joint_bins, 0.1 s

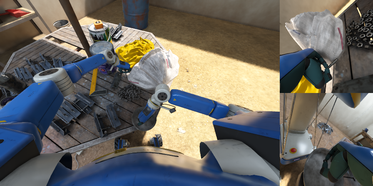R joints 26 44 -55 123 -104 74 123, 294 -46 43, 0 0 -100, -54 84 0, 2, tips 18 34 106, 18 58 107, 6 44 67. L joints 63 29 -70 48 -73 44 108, 697 67 32, 21 3 -98, -15 99 0, 0, tips 18 -37 106, 19 -54 108, 7 -46 62. Torso joints 419. Camera 122 -5 634, 53 -4 -85, -7 -100 0

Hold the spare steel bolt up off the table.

128 128 128 128 128 128 128 3 128 128 128 128 128 128 128 128 128 128 128 128 128 128 128 128 0 128 128 128 128 128 128 128 128 128 128
